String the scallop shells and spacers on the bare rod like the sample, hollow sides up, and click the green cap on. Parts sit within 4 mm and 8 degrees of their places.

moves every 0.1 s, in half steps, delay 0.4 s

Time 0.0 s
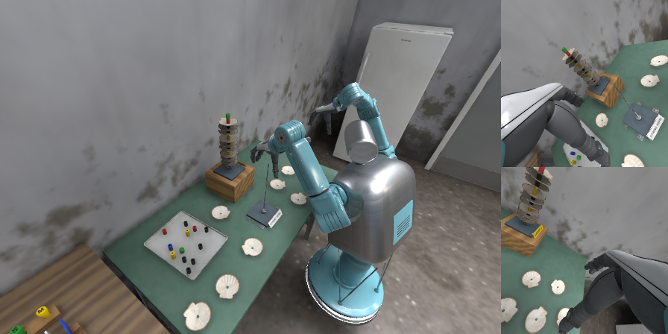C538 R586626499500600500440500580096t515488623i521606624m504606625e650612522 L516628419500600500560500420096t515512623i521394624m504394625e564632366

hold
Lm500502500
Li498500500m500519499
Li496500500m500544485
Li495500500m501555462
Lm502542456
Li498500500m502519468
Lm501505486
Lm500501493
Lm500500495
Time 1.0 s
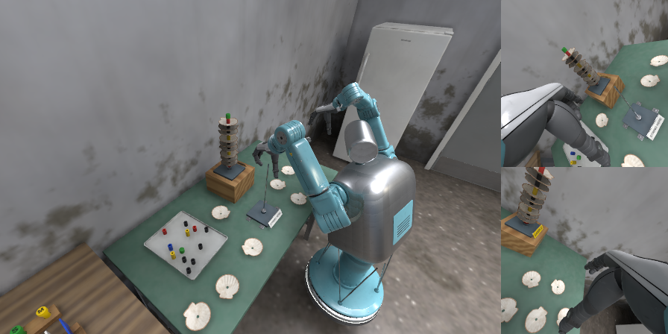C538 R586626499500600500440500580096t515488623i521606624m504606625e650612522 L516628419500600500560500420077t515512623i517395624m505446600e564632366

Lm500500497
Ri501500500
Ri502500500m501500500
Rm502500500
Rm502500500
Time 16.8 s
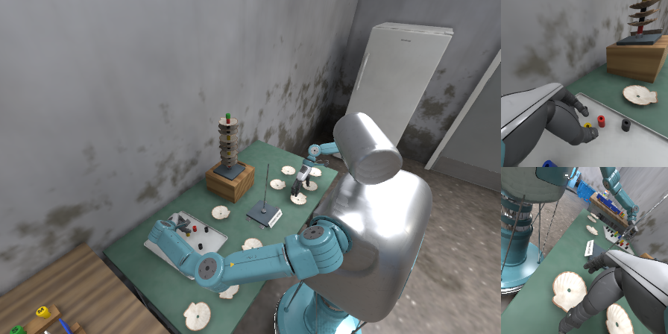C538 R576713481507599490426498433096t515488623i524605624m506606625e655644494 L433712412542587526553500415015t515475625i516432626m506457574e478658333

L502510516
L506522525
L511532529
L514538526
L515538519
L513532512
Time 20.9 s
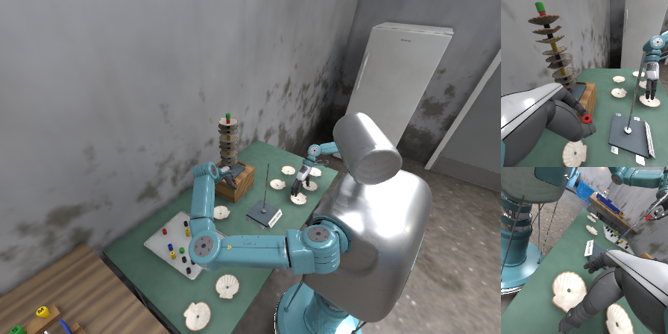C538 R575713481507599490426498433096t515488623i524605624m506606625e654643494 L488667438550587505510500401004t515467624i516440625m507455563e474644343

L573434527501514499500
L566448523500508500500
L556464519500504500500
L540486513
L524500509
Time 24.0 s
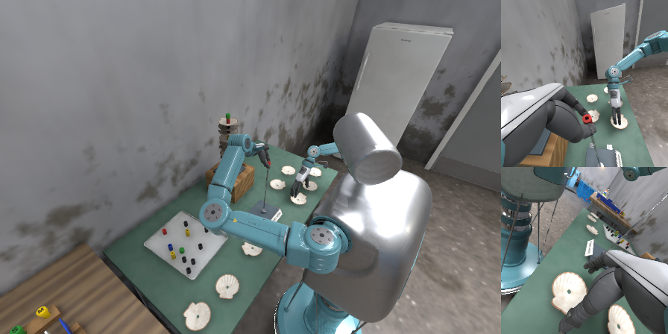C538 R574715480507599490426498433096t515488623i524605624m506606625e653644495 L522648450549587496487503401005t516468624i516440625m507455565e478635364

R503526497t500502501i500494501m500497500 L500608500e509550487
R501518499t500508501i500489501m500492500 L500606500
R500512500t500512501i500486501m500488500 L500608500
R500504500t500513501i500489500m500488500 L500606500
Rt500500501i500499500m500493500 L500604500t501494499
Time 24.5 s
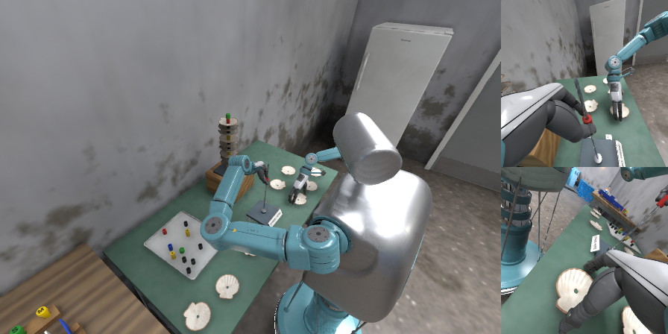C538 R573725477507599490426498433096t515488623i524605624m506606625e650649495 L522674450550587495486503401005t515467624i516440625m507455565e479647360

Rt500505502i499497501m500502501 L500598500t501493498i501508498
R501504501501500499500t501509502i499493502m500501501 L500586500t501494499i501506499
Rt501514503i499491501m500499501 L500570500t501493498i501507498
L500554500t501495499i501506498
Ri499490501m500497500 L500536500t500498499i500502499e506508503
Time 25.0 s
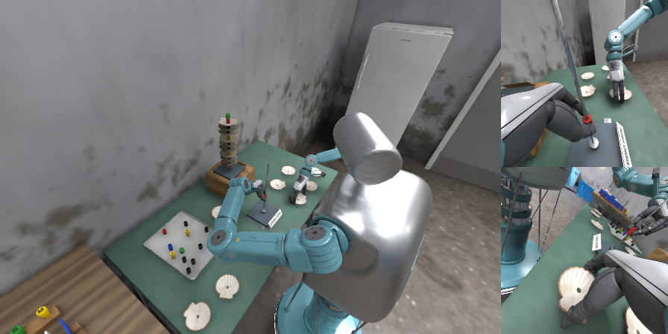C538 R573726477507599490426498433088t515493624i524596625m506596625e650650494 L522701450550587496487503401005t515467624i516440625m507455565e483661357

L500522500t500501500i500499500
L499510501t500502500i500499500
Lt500502500i500498500
Lt500503500i500498500
Lt500505500i499494500m500500501
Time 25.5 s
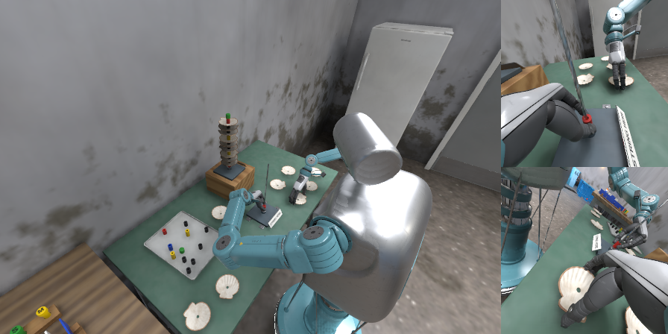C538 R573726477506599490426498433086t515495625i524596625m507596625e650650494 L523716450550587496486503401005t515467624i516439626m507455565e487669357

Lt500505500m500499503
Lm500501506
Lm500501506
R500498500 L496494499m500501503
R500486500 L490484499m500500502
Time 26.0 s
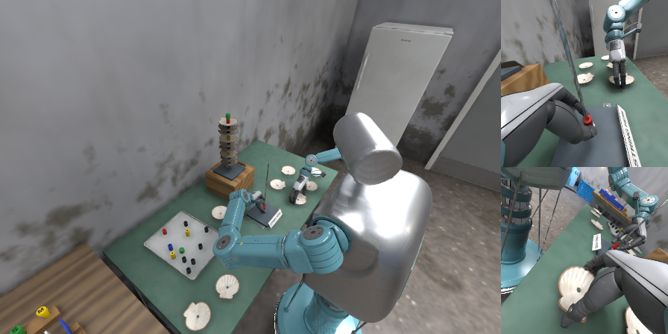C538 R573726477507599490426498433086t515495625i524596625m507596625e650650494 L522717450549587496487503401012t515472624i515434626m507455565e488669357

R496462499 L479468502m499500502
R489434500500502500500 L466450501500498500500
R482412499499506499500 L453442497499490499500m500500502
R472400495497512497500 L442442492499480499500
R466394493494518497500 L436454484500470500500
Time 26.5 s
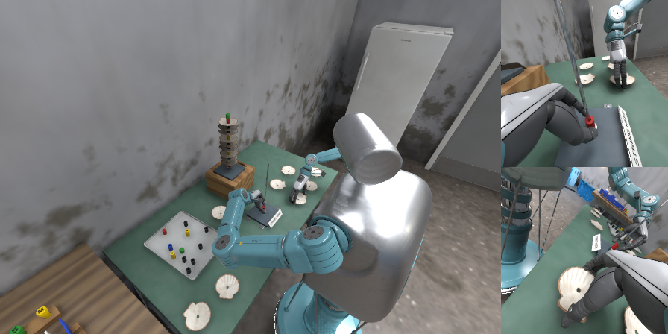C538 R573724477507599490426499433086t515495625i524596625m507595625e650649494 L521715450549587496487503401016t515475624i515432626m507456572e487668357

R462394491494522497500 L431470474500464500500
R460396490494524497500e486470509 L431486465499462499500
R457398487494526497500e479468511 L429498458499462499500
R454398484493526496500e473472511 L432506455500462500500
R454400482493526496500t500511502i499489501e468474511 L435512453500462500500
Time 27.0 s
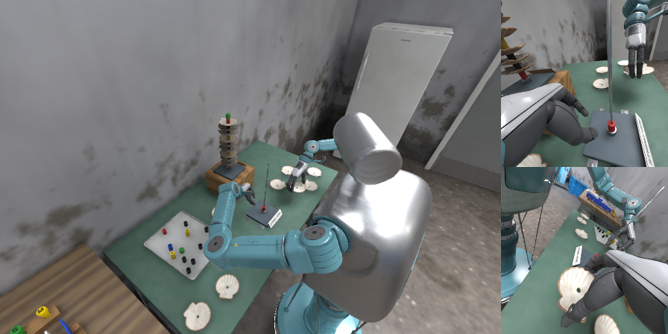C538 R566700476507599487419498441086t515495625i524596625m507595625e651642496 L507702448550587504503502400016t515475624i515431626m507456574e482661352

R454400479494526497500e462470511 L436512451500460500500
R453402475493526499500e455468510 L436514448499460499500e500490439
R451404473491524497500 L436512448499462499500
R448406471493524496500 L438512450499462499500
R445410465494526497500 L439514448500462500500
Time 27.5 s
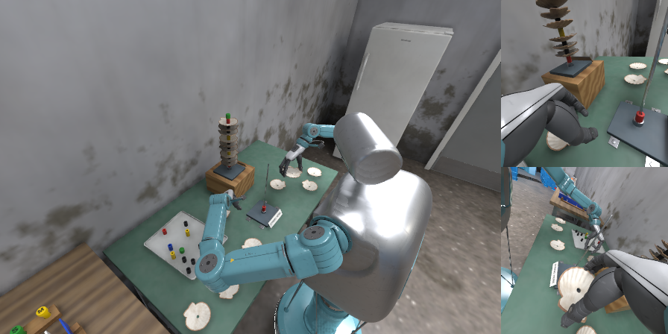C538 R555673472506598480408498462086t515495625i524596625m507595625e645635498 L489702438546587520538502407016t515475624i515431626m507456574e478659334

R443414458494526497500 L439512448500460500500
R440426452494524497500 L437512447499462501500
R436444451496518499500t502511502m499499501e426454488 L436514445497466500500
R438472452496512499500 L439516448499472499500
R445500459 L443518455500482500500
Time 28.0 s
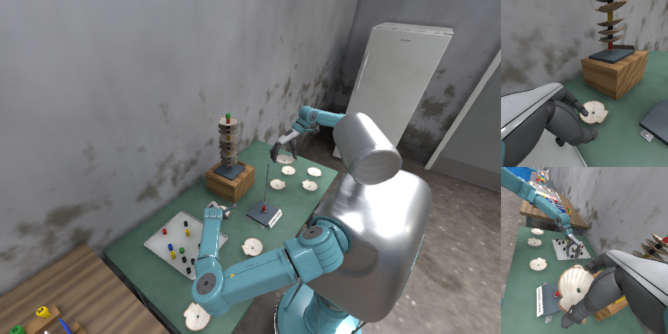C538 R542650465504597474402499481086t514495625i524596625m507595625e631626501 L473705426538586533565501424016t515475624i515431626m507456574e479657319

R457516470499504501500 L455518466500492500500
R473520482 L471516478
R486514492 L486512489
hold
R500502500
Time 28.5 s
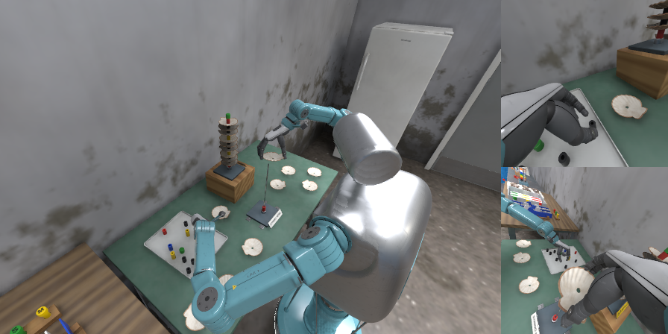C538 R527639453502595470400501495086t515495625i524596625m506595626e612617498 L456709413528587542583500445016t515475624i515431626m507456574e482656310

hold
hold
Rt500510502
hold
hold
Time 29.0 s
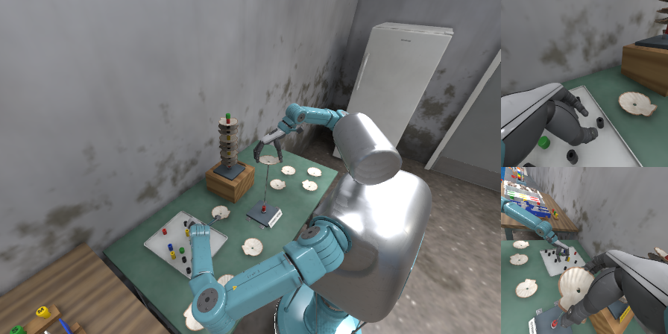C538 R522642450501595470400500496086t515495625i524596625m506595626e608618497 L452711410528587542584500445016t515475624i515431626m507456574e482655309

R500502500
R497506500
R497510500
R499512501
R500512500
R500512500
R500512500
R500512500
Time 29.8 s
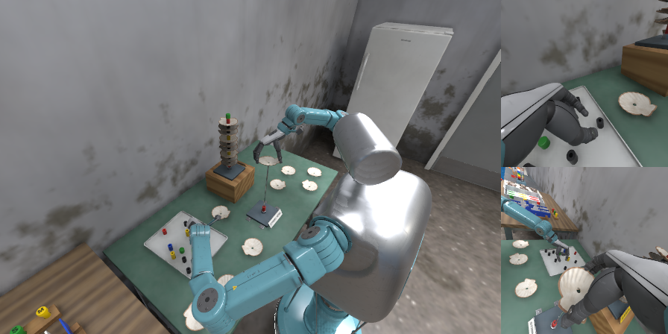C538 R522643450501595470400500496086t515494625i524595625m506595626e608618497 L452711410527587542584500445016t515475624i515431626m507456574e482655309

R500508500
R500504500
hold
hold
hold
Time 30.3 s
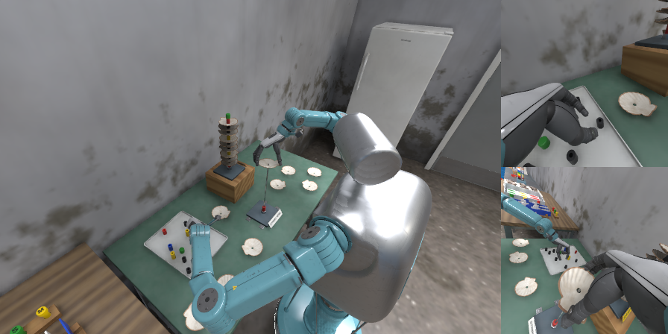C538 R522646450501595470400500496086t515494625i524595625m506595626e609620498 L452711410527587542584500445016t515475624i515431626m507456574e482655309

R500512500 L497506506
R500528500 L493512513
R500556500 L492524523e497512527
R500578500 L495534528e497518533
R501598501 L501540528e500524533
R501608501 L505540524e502524527
R500612500 L506532517
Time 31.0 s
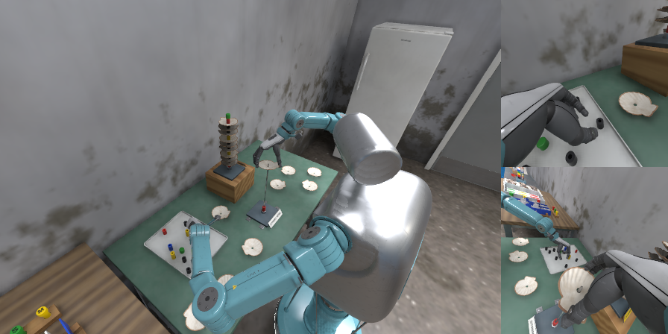C538 R522649450501595470400500496086t515494625i524595625m506595626e609622498 L452712411527587542584500445016t515475624i515431626m507456574e482656310

R500612500 L506524511t500497500i500504500
R500614500e503550494 L504516507t500495500i500506500
R500612500e501546493 L503510506i500507500
R500604500 Lt500496500i501507500
R500594500t500511502m501499500 Lt500496500i501507500
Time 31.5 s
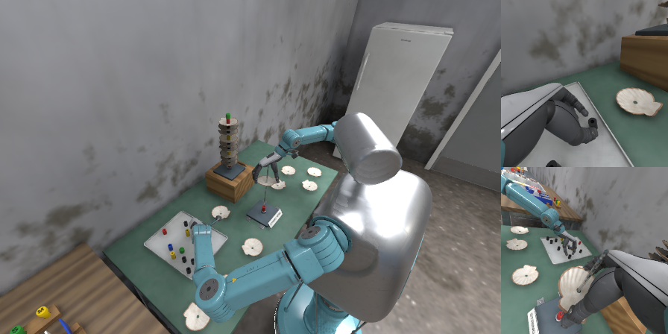C538 R522675451501595470400500496086t515494625i524595625m506595626e611634499 L452722418528587542584500445016t515475624i515431626m507456574e482661318

R501576501 Lt500496500i501507500
R501560501t500508502i499492501 Lt500497499i500505498
R500540500t500502501i500497501m499500500 Lt501492497i502509496m500500498
R500524500t501500500i500501500 Lt501487496i502512495m500500497
R500510500t501499500i500501500m499502500 Lm500500497
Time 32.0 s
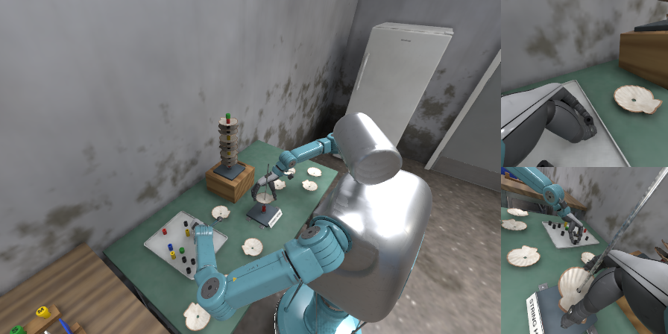C538 R522703451501595470400500496086t515494625i524595625m506595626e611647496 L453724419527587542584500445007t515470624i516440626m507456574e482663319

Rt501499500i500502500m500503500 Lt501487496i502512496m500500497
Rt500498499i500502500m500504500 Lt501487496m500500497
Rt500498499i500507500m500508500 Lm500500497
R500500500t500497499i500505500m501508500
Rt500497499i500505499 Lm500500497
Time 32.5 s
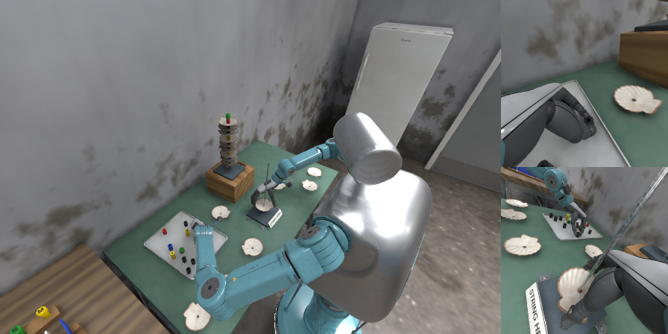C538 R522713451501595470400500496089t515493624i524597625m505595626e611652495 L453724419527587542584500445005t515469624i516442625m507456571e482663319

Rm501503499
hold
Rt500499500 Lm500500497
hold
hold
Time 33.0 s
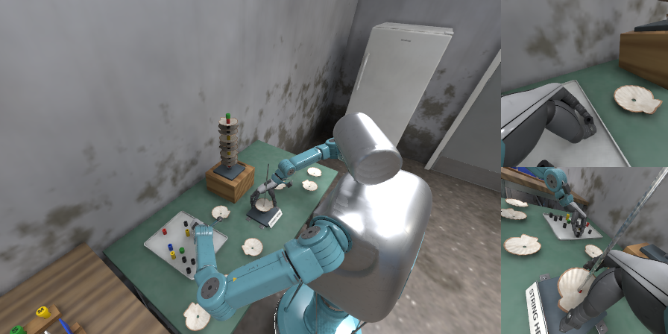C538 R522713451501595470400500497096t515489623i524605625m506605626e611652495 L453724419527587542584500445004t515468624i516442625m507456567e482663319

R500494503 L500490500m500499499
R502488507 L504476501
R503478517 L511452505
R509470528 L520434511500504500500
R517468543503500500500 L533420520500512500500
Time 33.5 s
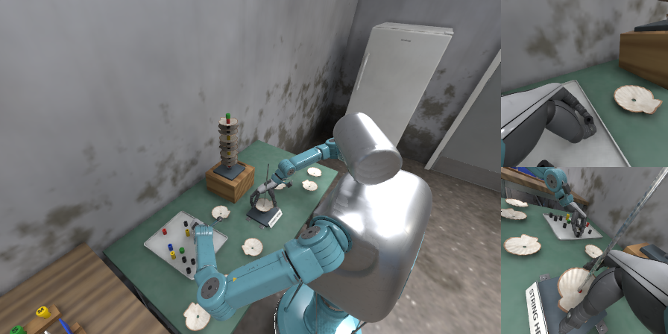C538 R522713451501595470400500497096t515488623i524602626m507606625e611652495 L453724419528587542584500445004t515468624i516442625m507456564e482663319

R524472559 L547416525500520500500
R530480567506500500500e544472514 L553416528500528500500
R535486571507500501500e544474511 L555418529500534500500
R536492570508500500500 L558422532500538500500
R536496572508500500500 L559424534499538499500
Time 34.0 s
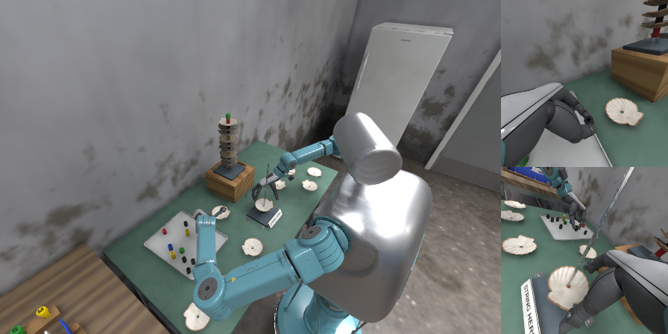C538 R525706458501596471400500497096t515488623i524602626m507606625e615648497 L458708422530587540581500441005t515468624i516442625m507455563e481659317

R536500572508500500500 L559426534500538497500
R536504572509500503500 L560426532501536499500
R538506571509500503500 L560428532500536500500
R538508571508500500500 L562428533500538500500e487472551
R536512570508500500500 L562428533500538500500
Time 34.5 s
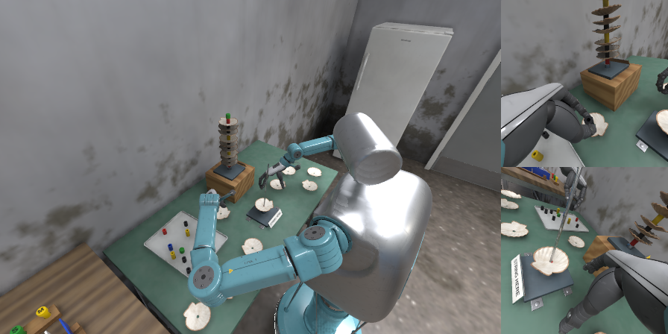C538 R534703477500597478400500497096t515488623i524602626m507606625e627643499 L474688429540587529558500419005t515468624i516442625m507455563e477652322

R536516567508500500500 L563428532500536500500
R532518560507500501500 L563428532499536499500
R527520553 L563428532499536499500
R520522540 L563428532501536499500
R516522529e503500500 L566428532501536499500
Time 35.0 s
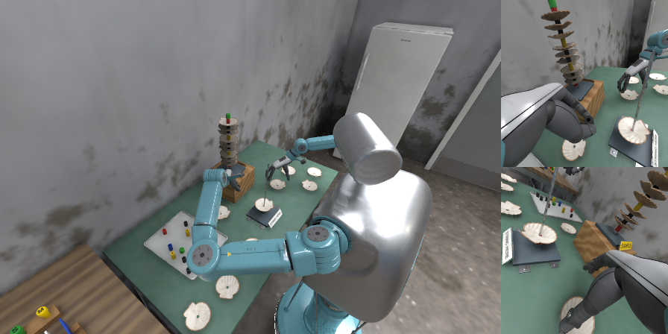C538 R544706496499599485400499496096t515488623i524602626m507606625e637642499 L491668437548587514528500404005t515468624i516442625m507455563e474645335

R509516517 L567430530500530500500
R503510511 L566434529500524500500
R502506504 L560448524500514500500t502488497
L552466521500506500500
L537486516
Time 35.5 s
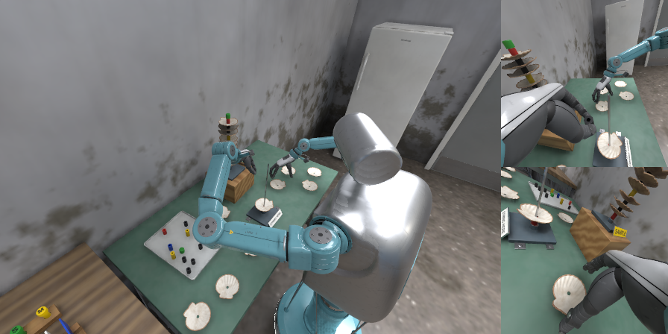C538 R551711507499599487400498496096t515488623i524602626m507606625e641643498 L508649444550587498495500400005t515468624i516442625m507455563e475638354

L523500511501500499500
L510504504
hold
hold
hold
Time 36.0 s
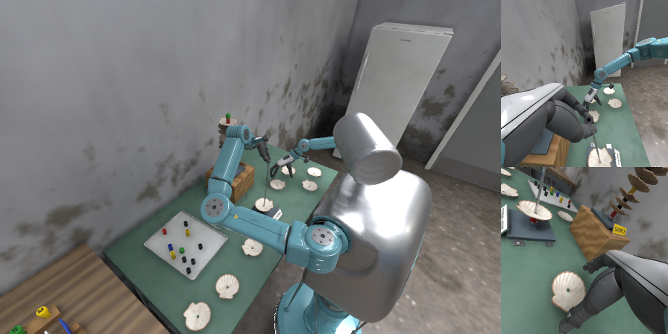C538 R551712508499599487400498496096t515488623i524602626m507606625e641643498 L522640450549587493486500401005t516468624i516442625m507455563e479631366

hold
R493506499 L499502501
R489514498 L496502502503500500500
R483530495 L496506502
R481542494 L499508501
R484544493 L500512500
R491542495 L500514500e498502493
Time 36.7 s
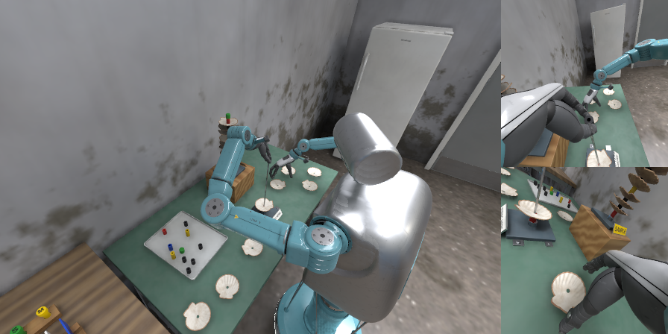C538 R550713508499599487400498496096t515488623i524602626m507606625e640644498 L522640450550586494486501401005t517468624i516442625m507455563e479632367

R496536496 L500516500
R500528497t500502501i500499500m500497500 L500520500
R500518497t500508501i500494500m500492500 L500532500
R499510499t500511501i500491499m500488500 L500542500
R499506499t500512501i500493499m500488500 L500564500
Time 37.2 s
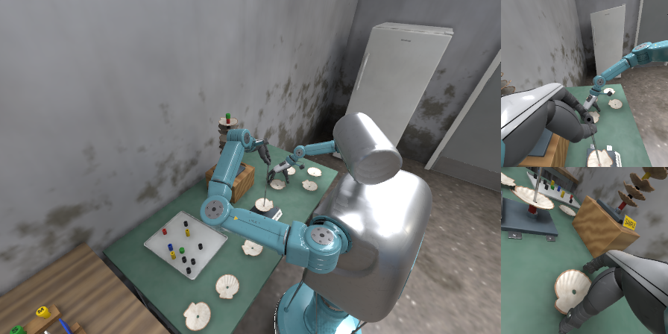C538 R547723506499599487400499496096t515488623i524602626m507606625e635649498 L522643450550587495486502401005t517468624i516442625m507455563e479633366

R501504499501500499500t500503501i500503500m500500501 L500586500
R503504500t501507502i500500502m500501501 L500602500
Rt501511502i499495502m500499500 L500606500e505554480
Rt501513502i499491502m499497500 L500608500e506552481
Rt500512501i499490501m499496500 L500608500e511552486
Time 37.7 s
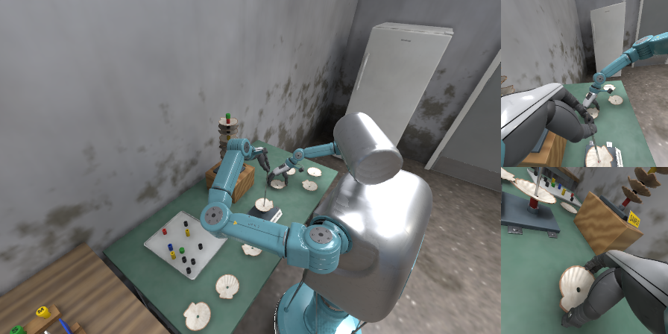C538 R546726506498599488400498497086t515496624i524596625m507596625e634651497 L522655450550587495486502401005t517468624i516442625m507455563e479639364

Rt500512501 L500608500e515552487
L500606500e518548490
L500598500e518544492
L500588500e517540494
L500572500e514532497
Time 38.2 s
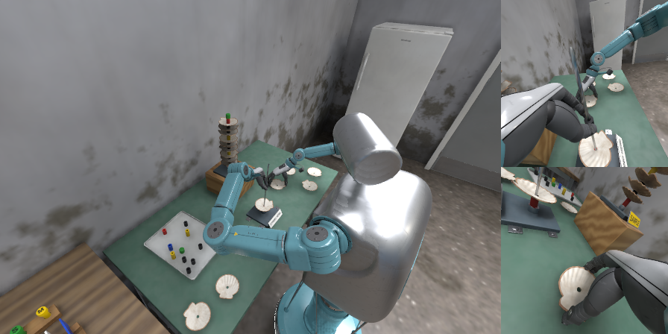C538 R546726506498599488400498496085t515497625i524598626m506596625e634651497 L522683450550586494486502401005t517468624i516442625m507455563e480653360

L500556500t500491497i501509497
L500538500t500497499i500503499
L500522500t500501500i500499500
L500510500t500501500i500499500
Lt500502500i500499500
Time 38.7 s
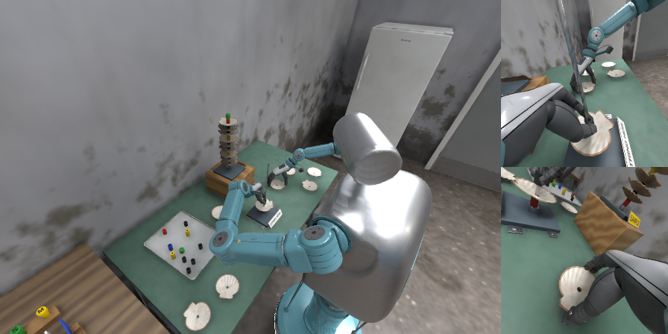C538 R546726506498599488400498496085t515498625i524598626m506596625e634651497 L522706450550586494486502401005t517468624i516441626m507455563e485664358

Lt500503500i500498500
Lt500506500i500493500m500500502
Li500492499m500499504
Lt499502500i499494500m500501507
Li499498500m499500506
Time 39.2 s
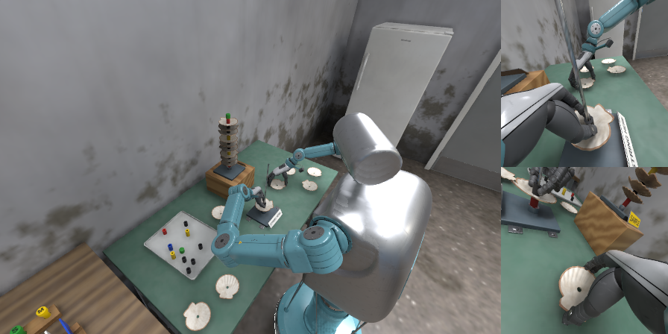C538 R546726506498599488400498496085t515498625i524598626m506596625e634651497 L522710450550586495486502401008t516470624i516439626m507455563e486667358

Lm499501505
R501496501 L496496502
R503484500 L490488502m500500502
R500462497 L474482498m500500502
R494434492 L454480490
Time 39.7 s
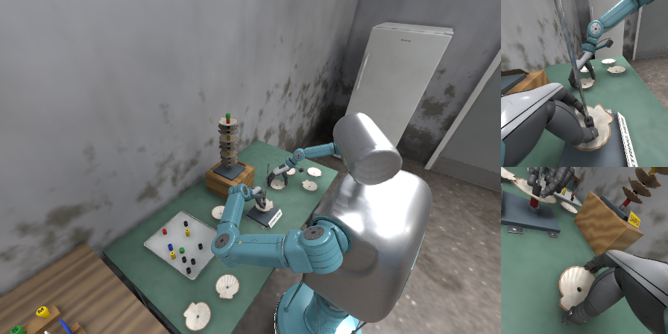C538 R546726506498599488400498496085t515498625i524598626m506596625e634651497 L522710450550587495486502401016t515475624i515431626m506455570e486667358

R490412485497500500500e512458508 L434484479
R485400478e509456508 L420492466500498500500m500500501
R482396469496500499500e502458507 L414498455500496500500
R478396463493500499500e493460507 L413502446500494500500
R475398457493500499500e489464506 L416502443500494500500
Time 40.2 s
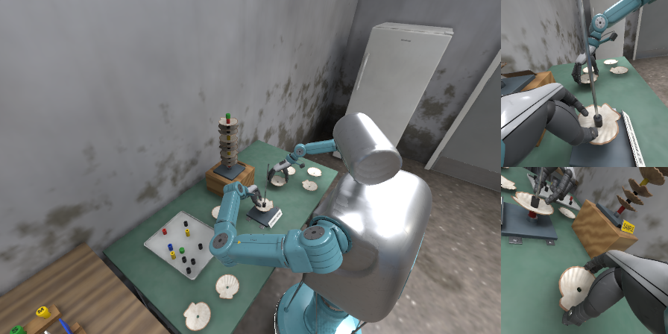C538 R546716505499599488400499497084t515498625i524598626m506596625e636647498 L515706449550587495486502401016t515474624i515431626m506456573e485665357

R475402454493500499500e485468505 L419506440499494499500
R474402451493500499500 L420504439499494499500
R474402448493500499500 L422504435499492501500
R474404446493500499500 L423502433499492501500
R476406444492500500500t501511501i499490501m501497500 L424502434500494500500
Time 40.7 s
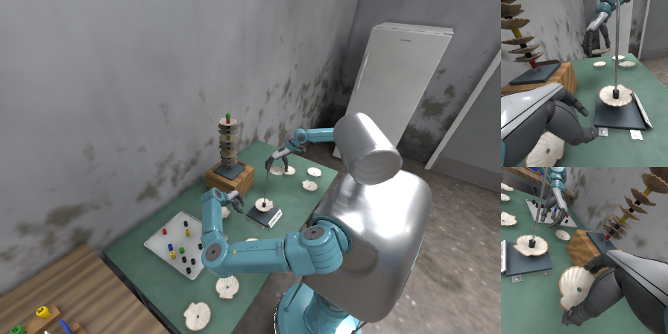C538 R540689495500599483400499497084t515498625i524598626m506596625e636636500 L492706437550587497491502400016t515474624i515431626m506456574e481663346

R476408444492500500500e467460500 L426504433499494499500
R477408443493498499500 L427504432497494500500e493484472
R477410440493498499500 L426502430499494501500e494482478
R477412434493500499500 L427502429499494501500e497484483
R478422430493500499500 L430506431500494500500e497488492
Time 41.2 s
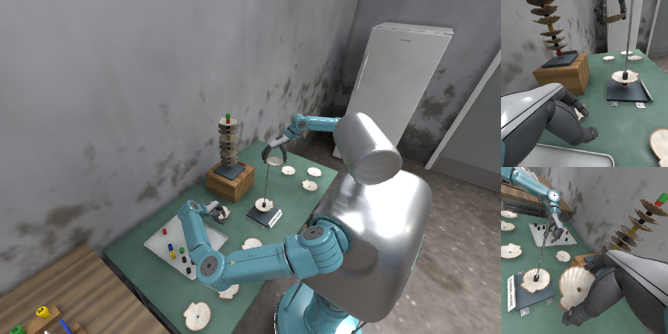C538 R534664481500597477400499497084t515497625i524597626m506595625e630628501 L472707420550586500497501400016t515474624i515431626m506456574e479661335

R476438426 L433508434
R477466429496500499500 L442510442497498500500
R480494437 L453510453497498500500
R484514452 L468512467
R489518471 L480512481
